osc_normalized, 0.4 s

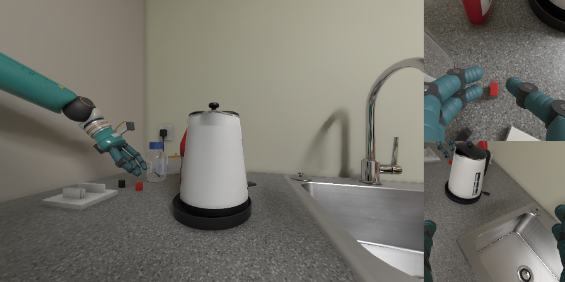R 403 -91 295, 27 87 -42, 93 -12 36, 126, tips 0 -75 146, 12 74 147, -12 74 147. L 310 535 63, 55 -34 -76, -55 -84 -3, 24, tips 0 21 145, 12 -20 146, -12 -20 146. Base. Head 46 0. Camera 171 64 153, 70 72 0, 72 -70 0

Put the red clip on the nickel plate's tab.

[0.000, 0.000, 0.000, 0.000, 0.000, 0.000, -1.00, 0.000, 0.000, 0.000, 0.000, 0.000, 0.000, 0.000, 0.000, 0.000, 0.001, 0.002, -0.081, 0.000, 0.000, 0.000, 0.67, 0.000, -0.016, 0.000, 0.000, 0.010, 0.000, 0.000, 0.016, 0.000, 0.000, 0.000, 0.000, 0.000, 0.000]
